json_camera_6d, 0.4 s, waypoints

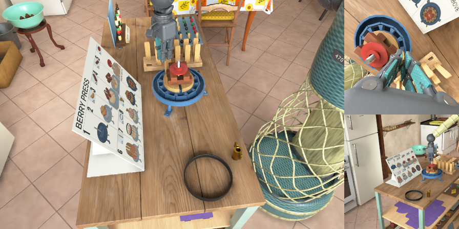R -29 -233 903, 1 64 76, -59 -61 52, 8. Base. Camera 726, -1 -64 -77
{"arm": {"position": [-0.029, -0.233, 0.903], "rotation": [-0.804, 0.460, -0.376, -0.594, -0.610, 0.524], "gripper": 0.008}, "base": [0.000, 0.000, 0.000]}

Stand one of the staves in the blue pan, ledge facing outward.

{"arm": {"position": [-0.029, -0.227, 0.910], "rotation": [-0.804, 0.461, -0.376, -0.594, -0.610, 0.524], "gripper": 0.000}, "base": [0.000, 0.000, 0.000]}
